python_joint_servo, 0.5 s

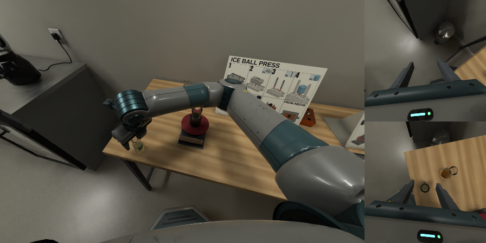R joints 75 3 -82 118 -118 94 63, 450 154 78, 23 25 -94, 73 -68 0, 72. L joints 82 89 -63 134 -97 101 79, 430 507 210, 27 21 -94, 60 -80 0, 77. Torso joints 721. Base. Head -7 50. Camera 131 -7 561, 63 -8 -77, -13 -99 0
right.servo_j([1.316, 0.048, -1.431, 2.059, -2.059, 1.647, 1.102])
right.gripper.move(0.072)
left.servo_j([1.437, 1.547, -1.096, 2.341, -1.690, 1.764, 1.385])
left.gripper.move(0.077)
torso.move(0.721)
base.move(0.000, 0.000, 0.000)
head.move(-0.128, 0.877)

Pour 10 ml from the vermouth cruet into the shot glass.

right.servo_j([1.253, 0.062, -1.495, 2.047, -2.146, 1.602, 1.090])
